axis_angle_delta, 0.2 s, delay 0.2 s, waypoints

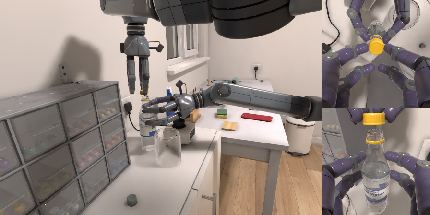R 757 -3 155, 83 54 -14, 54 -84 0, 34, tips 22 -27 175, 22 26 174, -22 36 175, -22 -37 176. L 776 14 251, 6 5 -100, -63 78 0, 27, tips 22 23 176, 22 -23 176, -22 -11 173, -22 13 173. Camera 408 547 390, 44 -84 -32, -89 -44 -7

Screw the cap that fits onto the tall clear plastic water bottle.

right position: 0.0 -0.1 0.1; rotation: -0.11 0.09 0.99 0.4; gripper: 1.9; thumb: 0.0 0.9 -0.3; index: 0.0 -1.4 -0.5; middle: 0.0 -2.2 -0.6; ring: 0.0 2.3 -0.6
left position: -0.1 0.0 -1.4; rotation: 0.60 -0.20 -0.77 0.4; gripper: 1.1; thumb: 0.0 -0.5 -0.1; index: 0.0 0.6 -0.1; middle: 0.0 -0.3 0.2; ring: 0.0 0.3 0.2
